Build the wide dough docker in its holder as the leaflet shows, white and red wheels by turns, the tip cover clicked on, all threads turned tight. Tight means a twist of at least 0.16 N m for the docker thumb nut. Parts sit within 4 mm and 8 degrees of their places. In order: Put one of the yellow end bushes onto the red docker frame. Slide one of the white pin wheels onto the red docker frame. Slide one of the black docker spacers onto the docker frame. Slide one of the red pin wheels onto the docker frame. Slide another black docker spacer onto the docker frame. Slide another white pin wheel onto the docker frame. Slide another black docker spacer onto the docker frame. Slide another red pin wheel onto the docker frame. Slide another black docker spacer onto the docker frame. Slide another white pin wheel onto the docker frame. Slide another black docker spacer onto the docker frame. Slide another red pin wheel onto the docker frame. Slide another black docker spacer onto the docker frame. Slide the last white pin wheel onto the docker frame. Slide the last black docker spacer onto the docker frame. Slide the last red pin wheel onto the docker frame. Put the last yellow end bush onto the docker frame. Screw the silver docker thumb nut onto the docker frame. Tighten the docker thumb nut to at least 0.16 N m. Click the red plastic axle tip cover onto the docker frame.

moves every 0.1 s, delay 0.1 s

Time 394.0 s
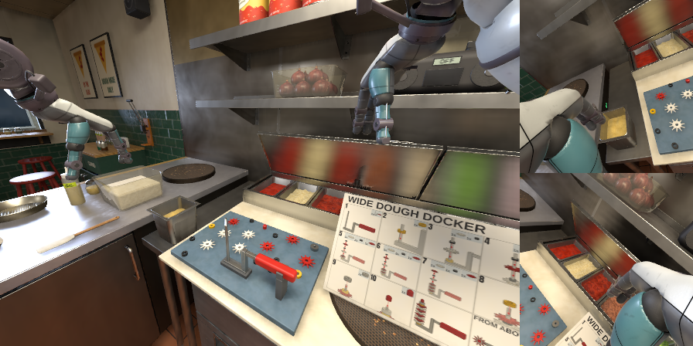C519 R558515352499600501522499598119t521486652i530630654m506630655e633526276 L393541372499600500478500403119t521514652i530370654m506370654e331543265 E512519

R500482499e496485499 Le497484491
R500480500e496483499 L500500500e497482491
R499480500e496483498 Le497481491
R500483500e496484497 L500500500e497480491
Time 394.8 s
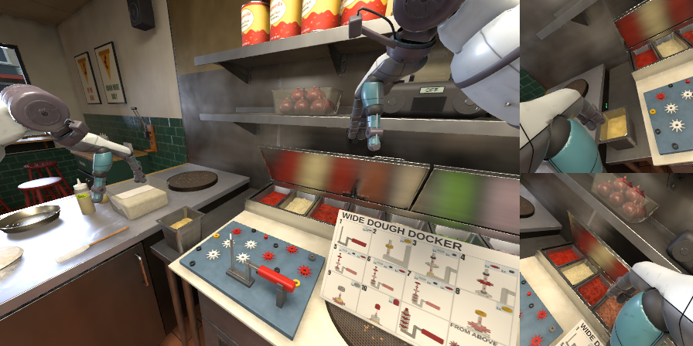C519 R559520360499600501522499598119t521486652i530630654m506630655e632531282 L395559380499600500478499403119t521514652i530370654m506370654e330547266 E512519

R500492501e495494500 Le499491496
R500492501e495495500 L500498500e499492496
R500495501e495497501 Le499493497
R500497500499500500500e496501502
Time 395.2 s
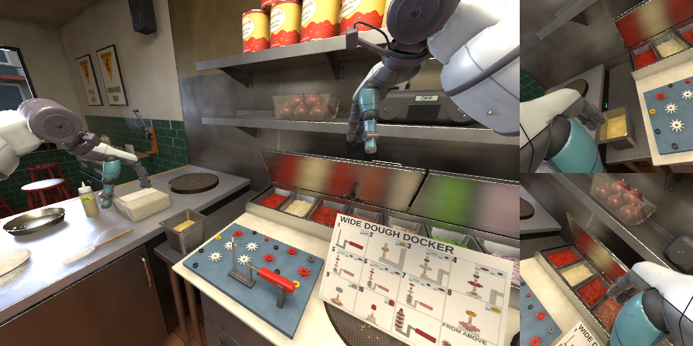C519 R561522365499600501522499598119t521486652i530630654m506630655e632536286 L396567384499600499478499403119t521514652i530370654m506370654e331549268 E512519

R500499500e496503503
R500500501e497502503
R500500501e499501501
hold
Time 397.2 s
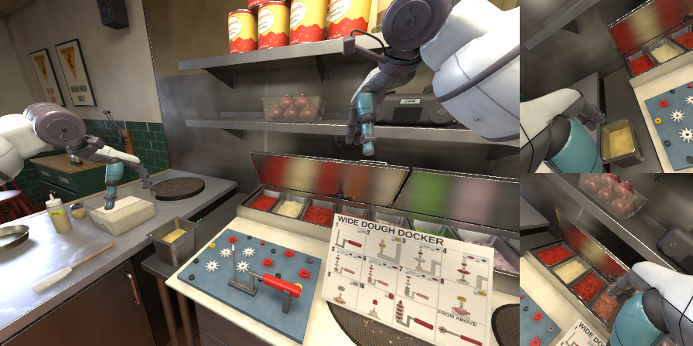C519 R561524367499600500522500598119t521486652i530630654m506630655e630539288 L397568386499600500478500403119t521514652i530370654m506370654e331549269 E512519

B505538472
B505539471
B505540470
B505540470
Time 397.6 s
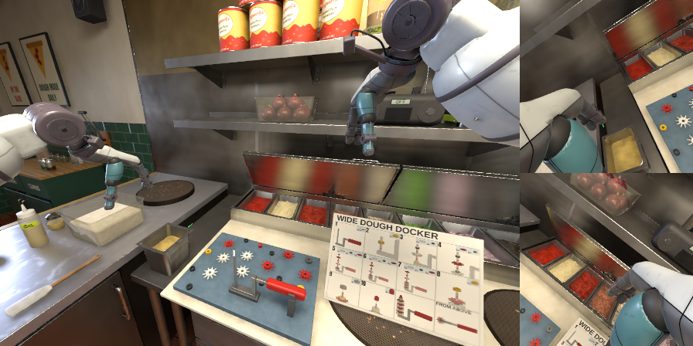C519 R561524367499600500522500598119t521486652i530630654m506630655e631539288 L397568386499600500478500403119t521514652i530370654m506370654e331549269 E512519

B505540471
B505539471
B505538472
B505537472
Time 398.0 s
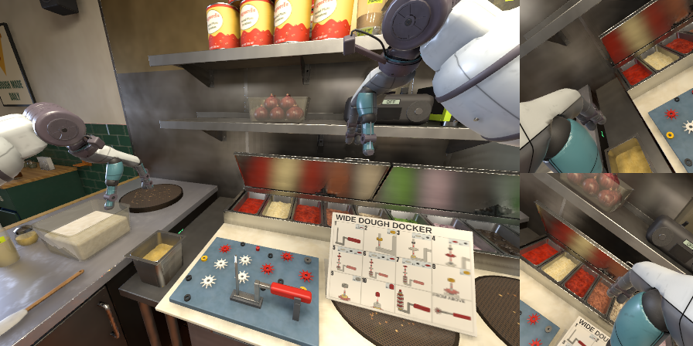C519 R561524367499600500522500598119t521486652i530630654m506630655e631539288 L397568386499600500478500403119t521514652i530370654m506370654e331549269 E512519

B505536473
B505535474
B504533476
B503530478
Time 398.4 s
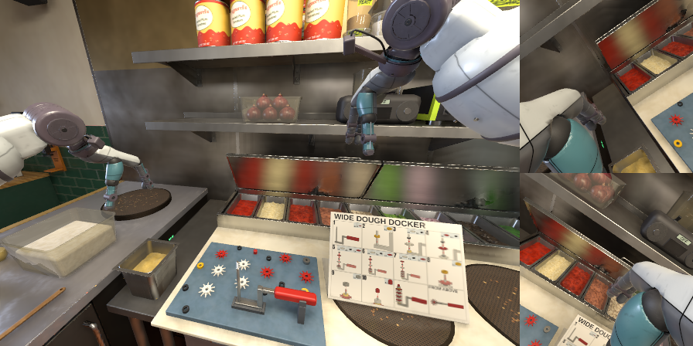C519 R561524367499600500522500598119t521486652i530630654m506630655e630539287 L397568386499600500478500403119t521514652i530370654m506370654e330549271 E512519

B503527480
B503525482
B503522484
B502519486
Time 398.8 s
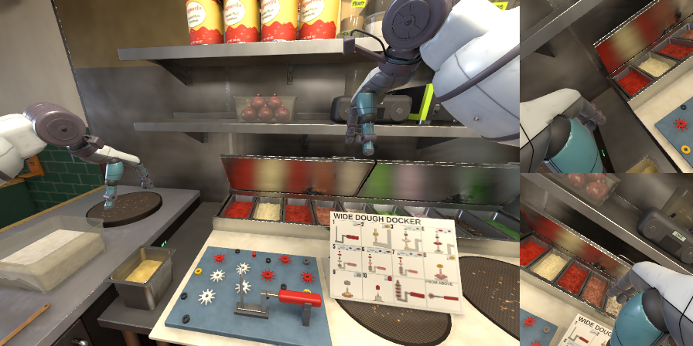C519 R561524366499600500522500598119t521486652i530630654m506630655e631539288 L397568386499600500478500403119t521514652i530370654m506370654e331549269 E512519

B502515488
B501512491
B501509494
B501505497
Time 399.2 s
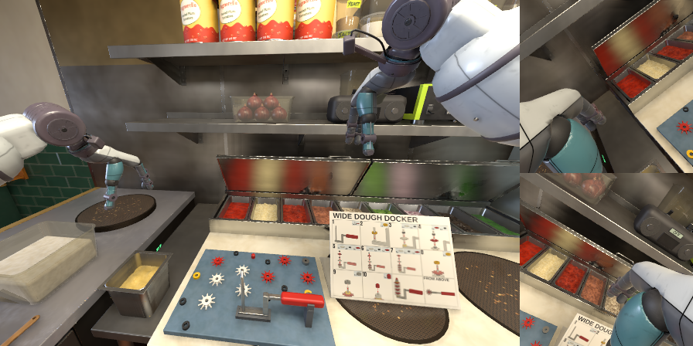C519 R561524366499600500522500598119t521486652i530630654m506630655e631539288 L397568385499600500478500403119t521514652i530370654m506370654e331549269 E512519

hold
hold
hold
hold
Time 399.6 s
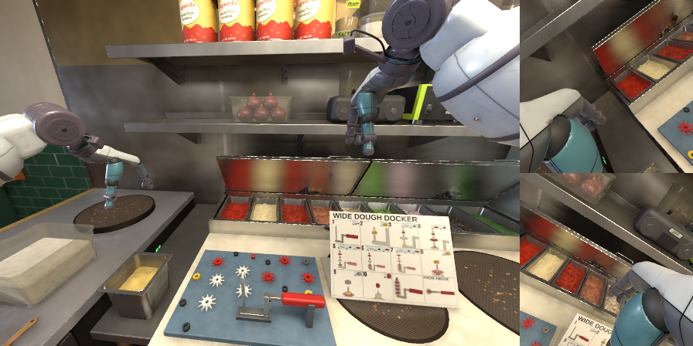C519 R561524367499600500522500598119t521486652i530630654m506630655e631539288 L397568386499600500478500403119t521514652i530370654m506370654e331549269 E512519

hold
hold
hold
hold
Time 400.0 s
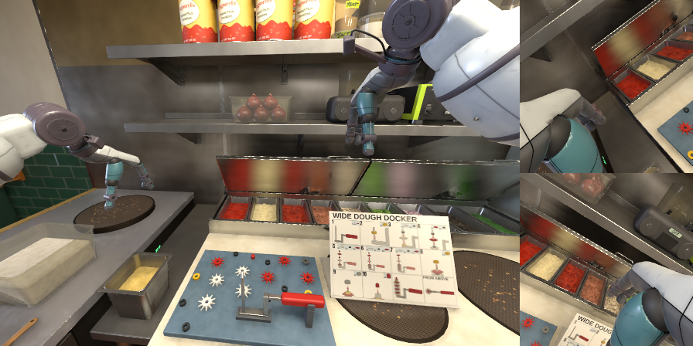C519 R561524367499600500522500598119t521486652i530630654m506630655e631539288 L397568386499600500478500403119t521514652i530370654m506370654e331549269 E512519

hold
E500506
E502527
E505557
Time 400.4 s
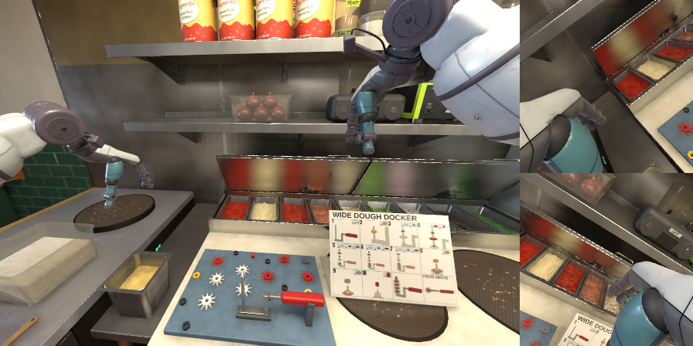C520 R561524366499600500522500598119t521486652i530630654m506630655e631539288 L397567386499600500478500403119t521514652i530370654m506370654e331549269 E512520

E507585
E508597
E506587
E504557
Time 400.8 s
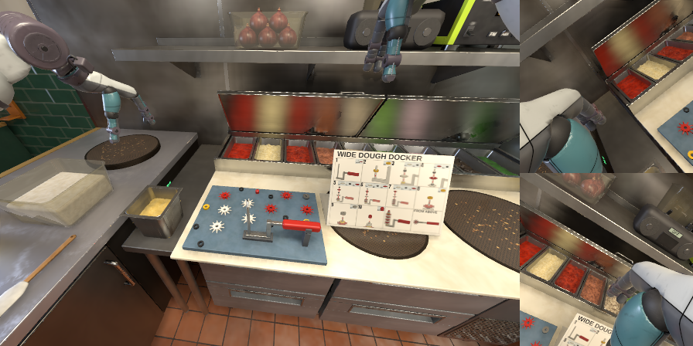C539 R565516366499600500525500597119t521486652i530630654m506630655e632531285 L401560389499600500475500403119t521514652i530370654m506370654e332541275 E514539

hold
hold
hold
hold
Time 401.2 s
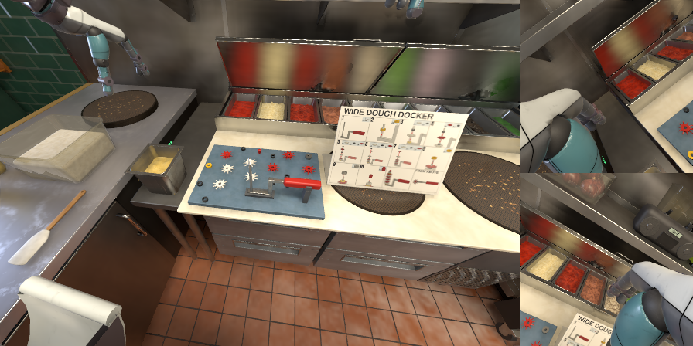C548 R566512366499600500525500597119t521486652i530630654m506630655e633527285 L403556392499600500474500403119t521514652i530370654m506370654e333537277 E514548

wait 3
Li499500500m500508500
Li496500500m500539493
Li493500499m501566467
Li493500499m502559446
Lm504531455
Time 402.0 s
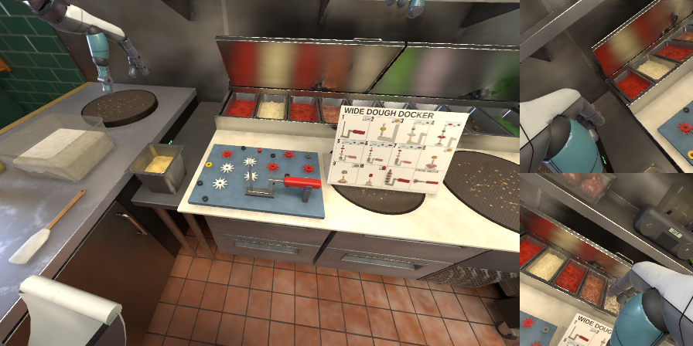C548 R566512366499600500525500597119t521486652i530630654m506630655e633527285 L403556392499600500474500403101t521514652i526371653m504414643e333537277 E514548

Lm502509477
Lm500503491
Lm500501494
Lm500500496
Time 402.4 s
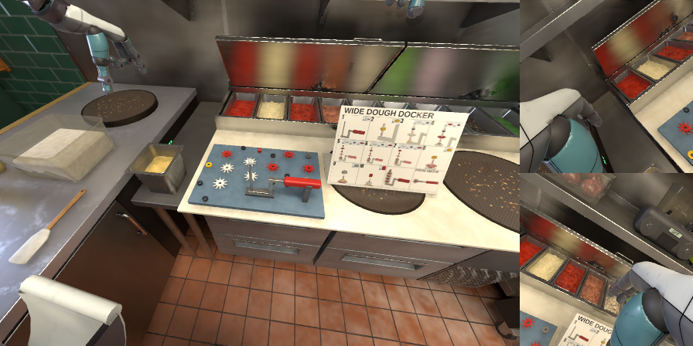C548 R566512366499600500525500597119t521486652i530630654m506630655e633527285 L403556392499600500474500403085t521514652i521371653m508446597e333537277 E514548

hold
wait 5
Le500497500
hold
hold
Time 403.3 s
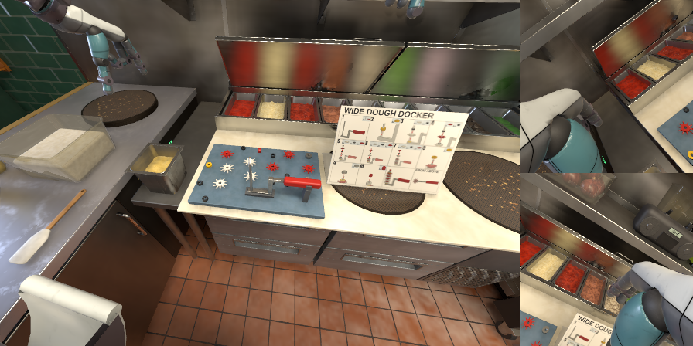C548 R566513367499600500525500597119t521486652i530630654m506630655e633528285 L403557392499600500474500403085t521514652i521371653m508446593e333537278 E514548

Le499499500
Re500500501 Le499495498
hold
L500499500
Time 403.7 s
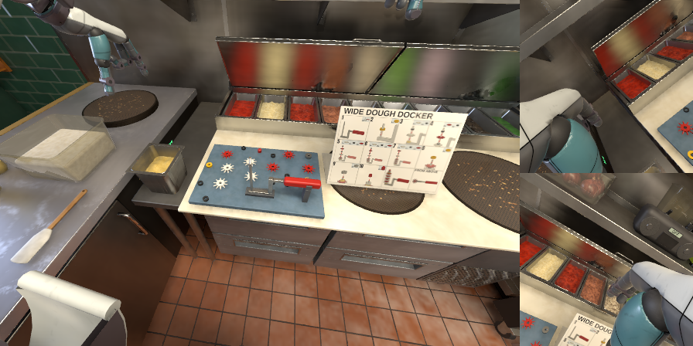C548 R566513367499600500525500597119t521486652i530630654m506630655e633528285 L403557392499600500474500403085t521514652i521371653m508446593e333537278 E514548

L501497500
Re501500500 Le500495499
hold
hold
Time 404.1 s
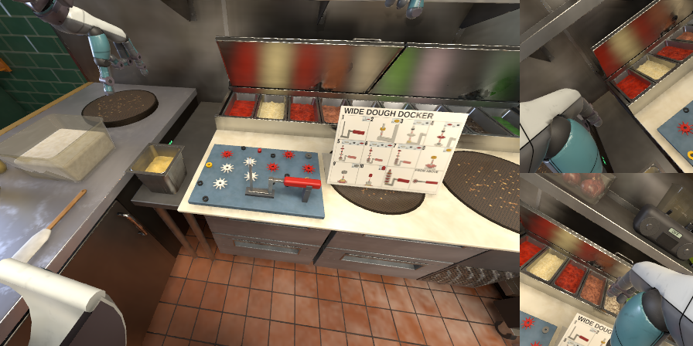C548 R566513367499600500525500597119t521486652i530630654m506630655e633527285 L403557392499600500474499403085t521514652i521371653m508446593e333535277 E514548

hold
hold
hold
hold
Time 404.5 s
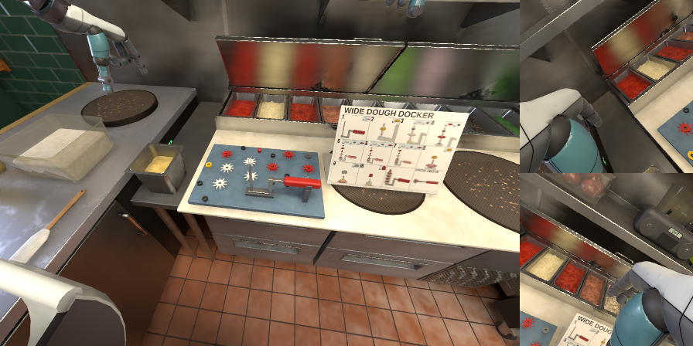C548 R566512366499600500525500597119t521486652i530630654m506630655e633527285 L403556392499600500474500403085t521514652i521371653m508446593e333534276 E514548

hold
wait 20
L503508500t500497501i500510502
L507515500t500494501i500513502
L509520500t500491501i500514501
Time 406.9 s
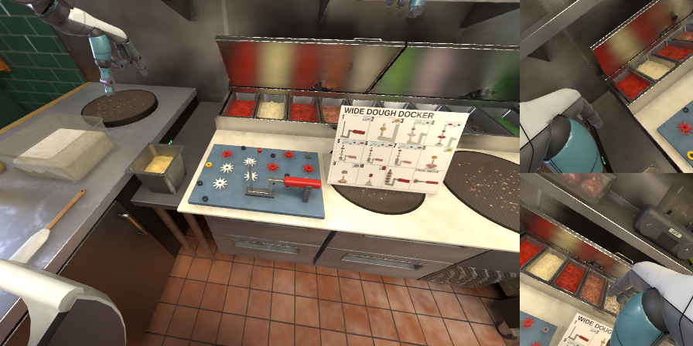C548 R566512366499600500525500597119t521486652i530630654m506630655e633527285 L404558392499600500474500403081t522512652i521377654m508446593e332534276 E514548

L510521501t500490500i500511500
L512525500500500499500t500490500i500510500
L513528500500500498500t500490500i500510496
L513529500500499497500t500490500i501511491
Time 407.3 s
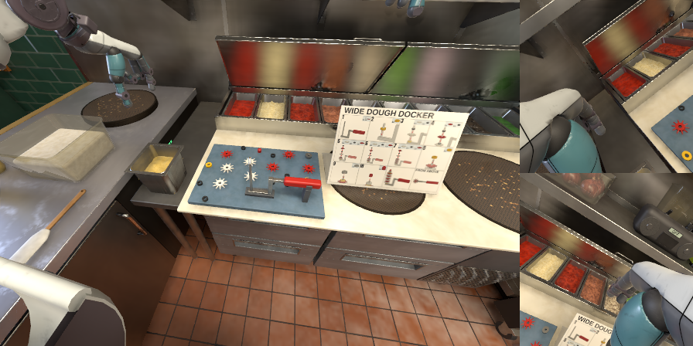C548 R566512366499600500525500597119t521486652i530630654m506630655e633527285 L408568391500600500474500403060t522499653i521393654m508446593e333536277 E514548

L513529500500499497500t500490499i502510486
L513528500500498497500t500490494i502509485
L513529500500498496500t501489486i502508490
L514529499500499495500t502489482i501503496
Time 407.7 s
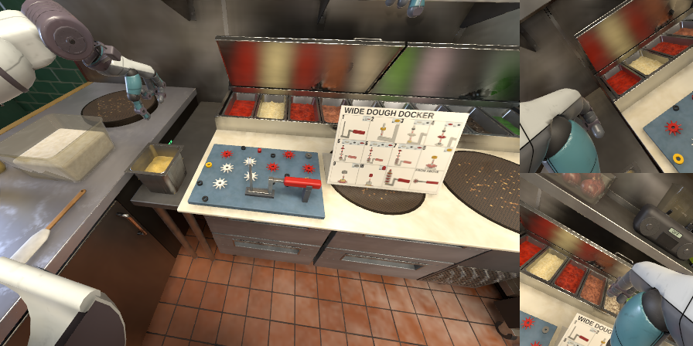C548 R566512366499600500525500597119t521486652i530630654m506630655e633527285 L414580392504600499476500403038t522485649i524408637m508446593e333537277 E514548

L513529499500499496500t501491486i500503499
L513528499500498496500t501496494i501503500
L513528500500498495500t500497498i500503500
L514529499500498495500
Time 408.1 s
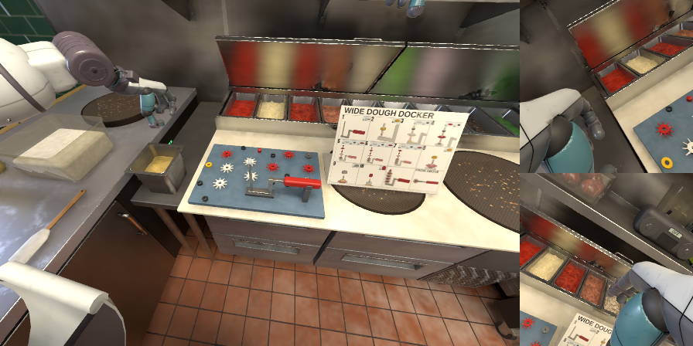C548 R566512366499600500525500597119t521486652i530630654m506630655e633527285 L420593391510599499478501402025t524475634i525412635m508446593e333538278 E514548

L513529499500498496500t500498500
L513529499500499496500t500498500
L513529500501499495500t500498499i500503499m500500499
L514529499501498495500t500499500i500501500
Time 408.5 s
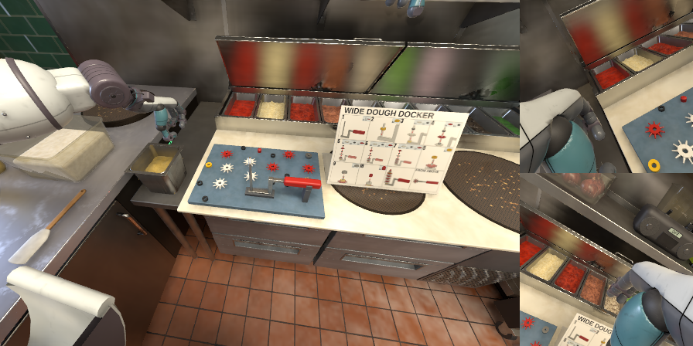C548 R566512366499600500525500597119t521486652i530630654m506630655e633527285 L426605391516599499480502402022t524472633i525413635m508446593e334539280 E514548

L514529499500498496500t500499500i500499500
L514528499500498496500
L514529500500498496500t500499500i500499500m500500501
L514529500500499496500
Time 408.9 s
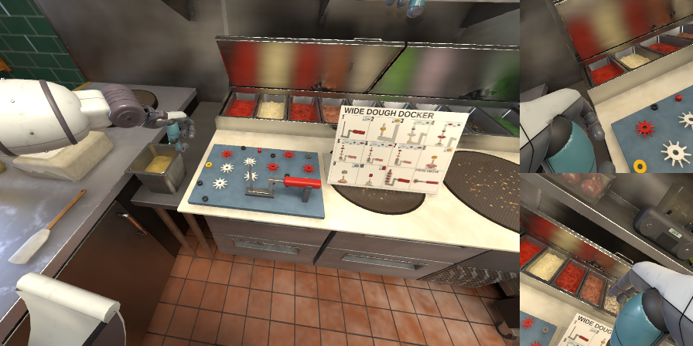C548 R566512366499600500525500597119t521486652i530630654m506630655e633527285 L432617390522598499483503401021t524471633i525413635m508446592e336540284 E514548

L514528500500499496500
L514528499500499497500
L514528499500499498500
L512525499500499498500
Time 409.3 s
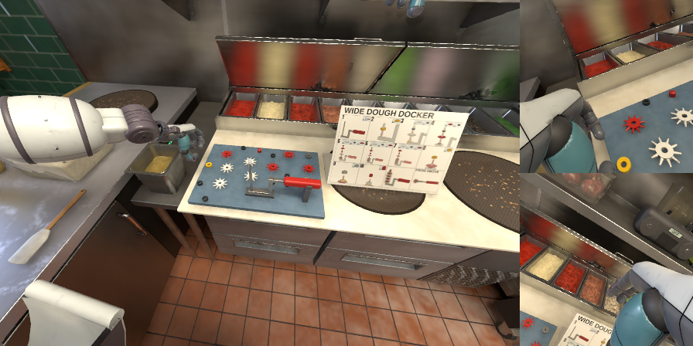C548 R566512366499600500525500597119t521486652i530630654m506630655e633527285 L439629390527596499484503401020t524470633i525413635m508446593e339541290 E514548

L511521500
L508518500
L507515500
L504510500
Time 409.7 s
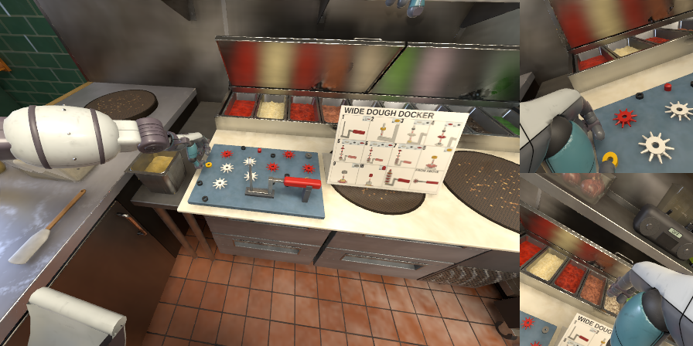C548 R566512366499600500525500597119t521486652i530630654m506630655e633527285 L443638390528596499485503401020t524470633i525413635m508446593e342542295 E514548

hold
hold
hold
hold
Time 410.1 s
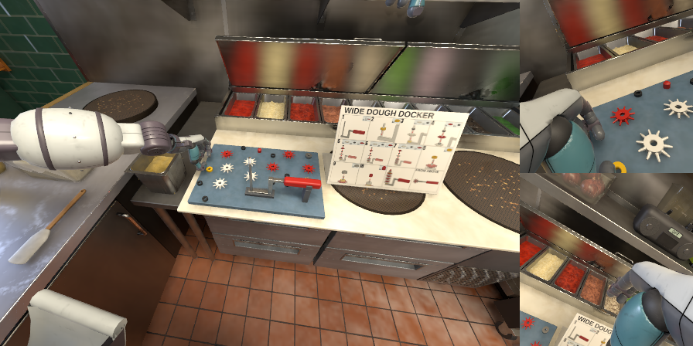C548 R566512366499600500525500597119t521486652i530630654m506630655e633527285 L444640390528596499485504401020t524470633i525413635m508446593e343543297 E514548

hold
hold
L502492493500499500500
L504486485500497500500
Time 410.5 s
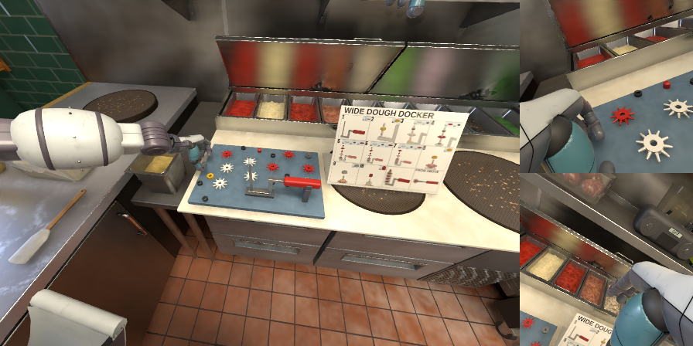C548 R566512366499600500525500597119t521486652i530630654m506630655e633527285 L444640390528596499485504401020t524470633i525413635m508446593e342543296 E514548

L507490475501494500500
L509501468500493500500
L507512471500493500500
L505517481500495500500
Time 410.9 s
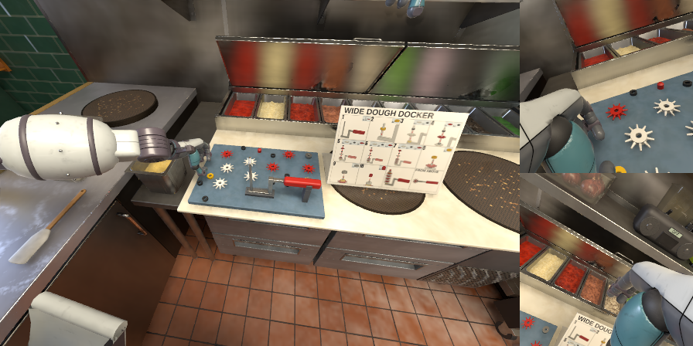C548 R566512366499600500525500597119t521486652i530630654m506630655e633527285 L447637379528596502494504400020t524470633i525413635m508446593e340544292 E514548

L503513491
L502505497
hold
hold
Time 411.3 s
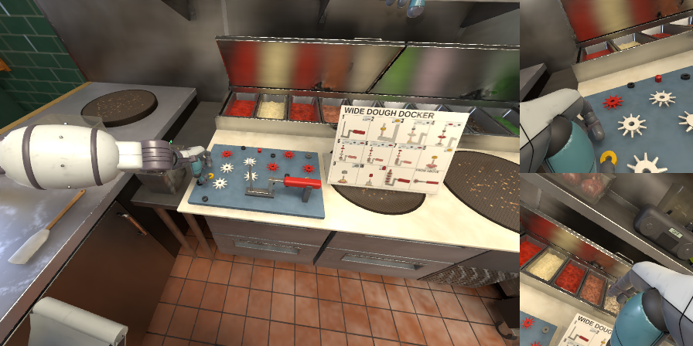C548 R566512366499600500525500597119t521486652i530630654m506630655e633527285 L448641375528596503497504400020t524470633i525413635m508446593e340546291 E514548

hold
hold
L500502501
L500504503
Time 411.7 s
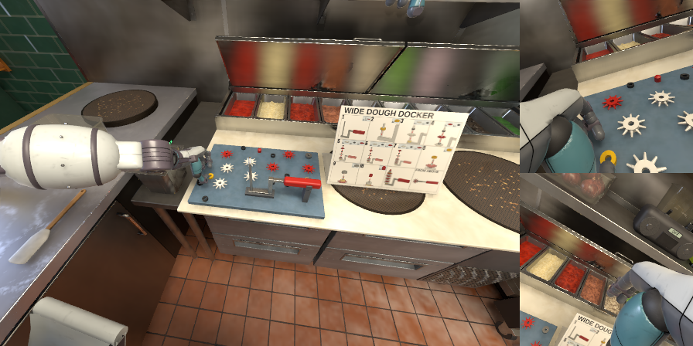C548 R566512366499600500525500597119t521486652i530630654m506630655e633527285 L448641375528596503497504400020t524470633i525413635m508446593e340546292 E514548

L500505503
L500505502
L500505501
L500506500
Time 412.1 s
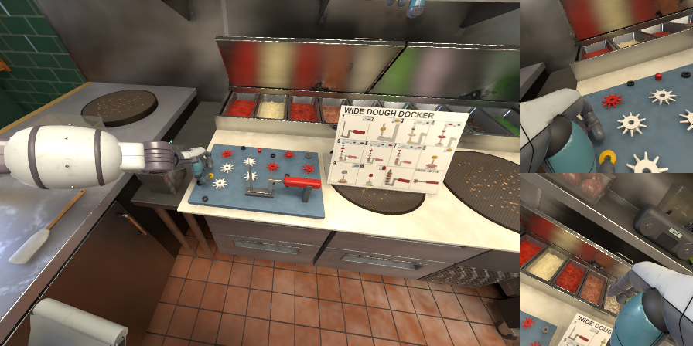C548 R566512366499600500525500597119t521486652i530630654m506630655e633527285 L448643376528596503497504400020t524470633i525413635m508446593e340546293 E514548

L500506500
L500506500
L500506500
L500506500
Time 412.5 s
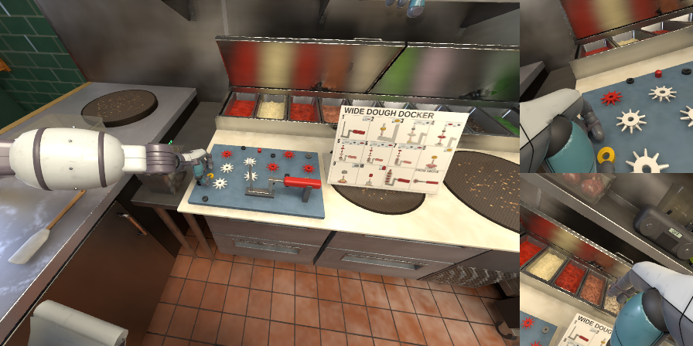C548 R566512366499600500525500597119t521486652i530630654m506630655e633527285 L448646376528596503497504400020t524470633i525413635m508446593e341547294 E514548

L500505500
L500505500
L500506500
L500506500
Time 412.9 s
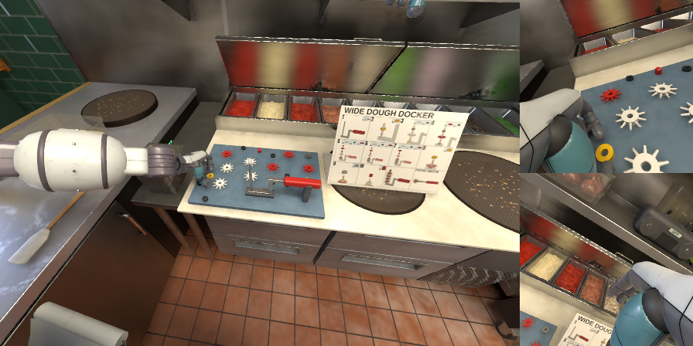C548 R566512366499600500525500597119t521486652i530630654m506630655e633527285 L448648376528596503497504400020t524470633i525413635m508446593e341548294 E514548

L500500500
hold
Lt500501501
hold
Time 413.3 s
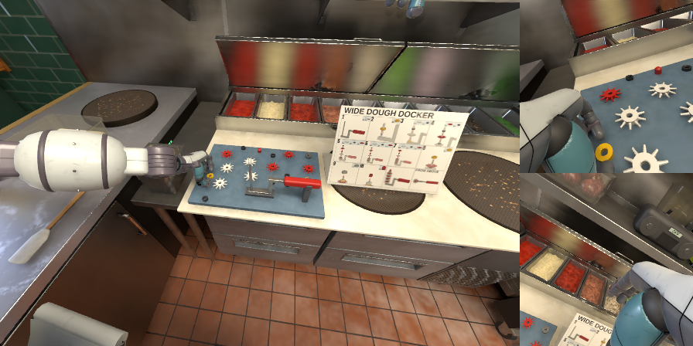C548 R566512366499600500525500597119t521486652i530630654m506630655e633527285 L448648376528596503497504400020t524470633i525413635m508446593e341548294 E514548

hold
hold
L501499500t500497500i500503500
L502499500t500495500i500505500
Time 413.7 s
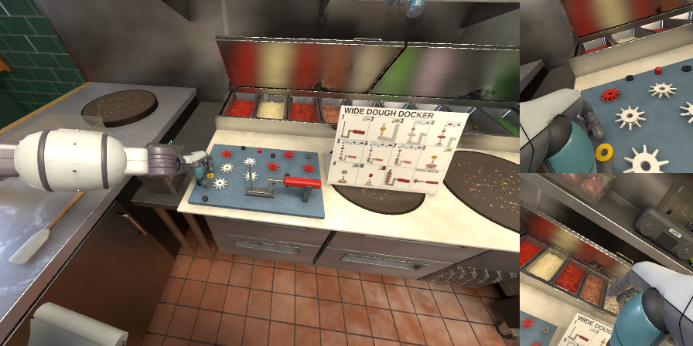C548 R566512366499600500525500597119t521486652i530630654m506630655e633527285 L448648376528596503497504400020t524470633i525413635m508446593e341548294 E514548

hold
Li501505500
L500499500i501505500
Lt500499500i501505500
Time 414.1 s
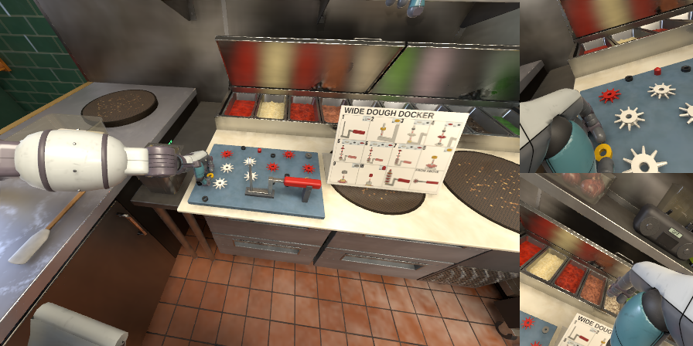C548 R566512366499600500525500597119t521486652i530630654m506630655e633527285 L448648376528596503497504400012t524465633i526420635m508446593e341548295 E514548

Lt500498500i500505500
Lt500497500i500505500
Lt500500499i500501500m500500499
Lt500498498i500503498m500500497
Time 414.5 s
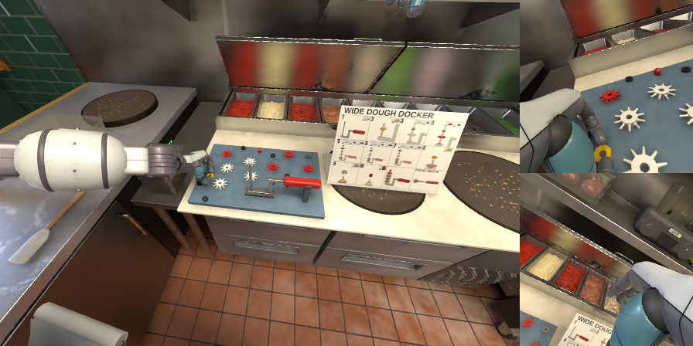C548 R566512366499600500525500597119t521486652i530630654m506630655e633527285 L448647376528596503497504400009t524464634i526424636m508446593e341548295 E514548

Lt500495498i501505497m500501496
L501498499t500494498m500500496
L505487497500501501500t500496499m500500496
L512473494500503500500t500498499i500502498m500500496
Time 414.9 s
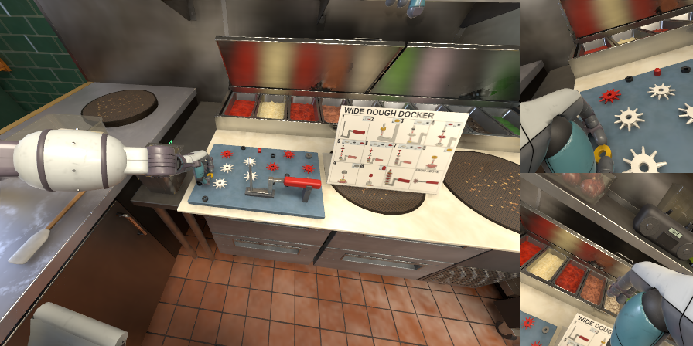C548 R566512366499600500525500597119t521486652i530630654m506630655e633527285 L449647376528596503497504400009t524464633i526424635m509446589e341548294 E514548

L522463490500508499500m500500496
L529459487500512499500m500500496
L532457486500515499500t500497499i500504499m500500496e503486504
L534457485499516499500t500496499i501505499
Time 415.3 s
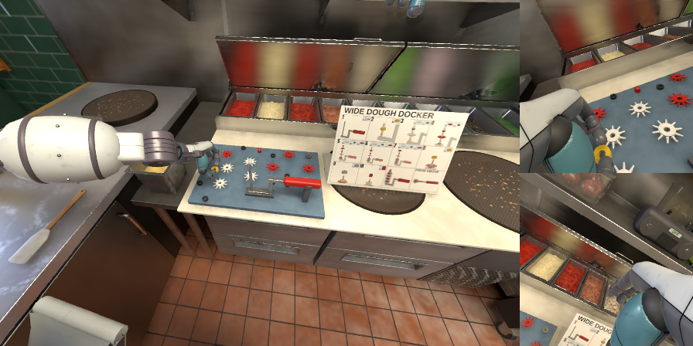C548 R566512366499600500525500597119t521486652i530630654m506630655e633527285 L459631371529596500484505401009t524464633i526423635m509446583e341545293 E514548

L534457485499517499500t500495499m500499497
L534458485499517499500t500494498i501506498
L534457485499516499500i501507497m500499498
L534458485499514498500t501493497
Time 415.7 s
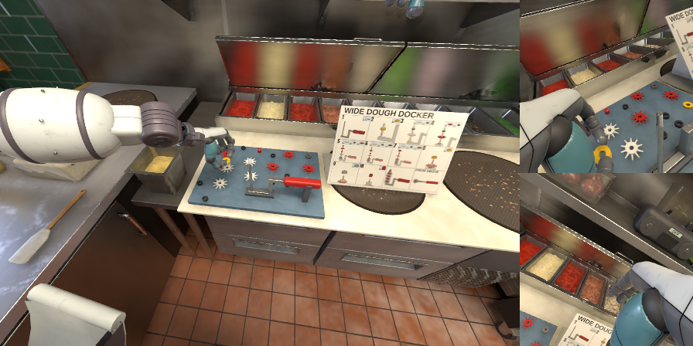C548 R566512366499600500525500597119t521486652i530630654m506630655e633527285 L473613364529596493461505408009t524464633i527424636m509445580e343539297 E514548

L529466487499510499500t501492497i501508496m500499499e510484514
L522476490499505499500e509487512
L513488494t500493497i501507497e507492508
L504496498t500496498i501504498
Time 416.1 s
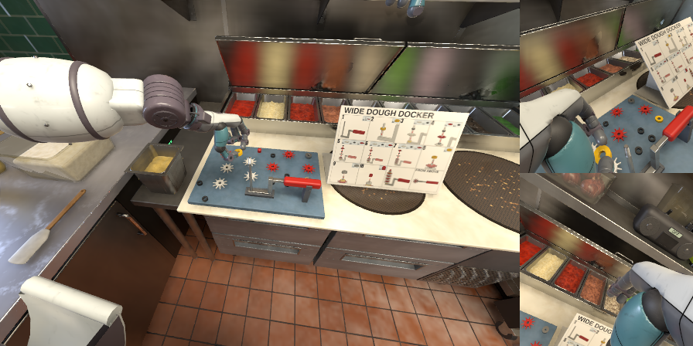C548 R566512366499600500525500597119t521486652i530630654m506630655e633527285 L483600359528595489451504413009t524464633i526424635m509444579e346533302 E514548

hold
Lm500501501
L502501499t500497499
L509500495m500500502
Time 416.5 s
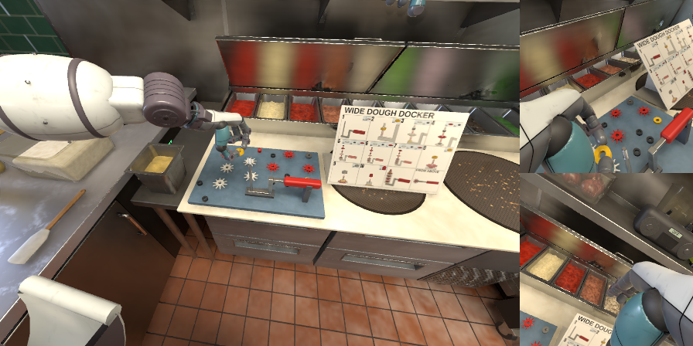C548 R566512366499600500525500597119t521486652i530630654m506630655e633527285 L484599358529595488451504413009t524464633i527424635m509444579e347532302 E514548

L517500490
L518500489
L515500491
L508501495
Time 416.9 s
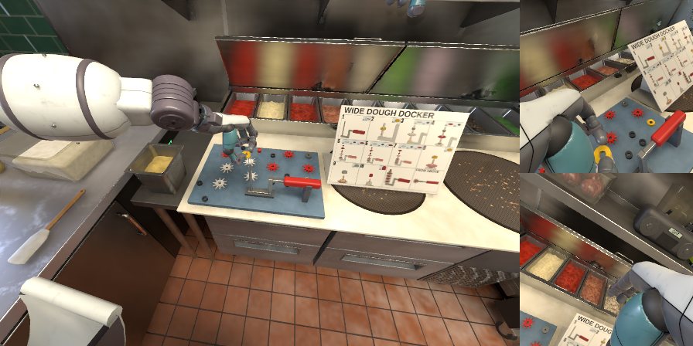C548 R566512366499600500525500597119t521486652i530630654m506630655e633527285 L489599355529595488451504413010t524464633i527424635m509444581e350532306 E514548

L503503500
L501505503
L501508504
L500511502
